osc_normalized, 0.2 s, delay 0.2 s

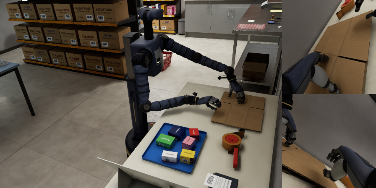R 606 -154 832, 83 -7 -56, 55 -4 83, 33, tips 15 24 124, 21 72 125, 4 72 125, -12 73 122, -27 75 109. L 705 68 784, 2 -2 -100, -72 70 -3, 96, tips 15 12 123, 21 -105 124, 4 -110 125, -13 -107 122, -27 -102 104. Base. Camera 777 -1628 1786, -40 77 -49, 91 42 -9

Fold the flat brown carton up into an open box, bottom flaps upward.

[0.053, -0.006, -0.045, -0.007, 0.011, 0.000, 0.25, 0.000, 0.000, 0.000, 0.000, 0.000, 0.000, 0.000, 0.000, 0.000, 0.000, 0.000, 0.000, 0.000, 0.000, 0.000, 0.000, 0.000, 0.000, 0.000, 0.000, 0.000, -0.88, 0.000, 0.000, 0.000, 0.000, 0.000, 0.000, 0.001, 0.007, 0.000, 0.000, 0.000, 0.000, 0.000, 0.000, 0.000, 0.000, 0.000, 0.000]
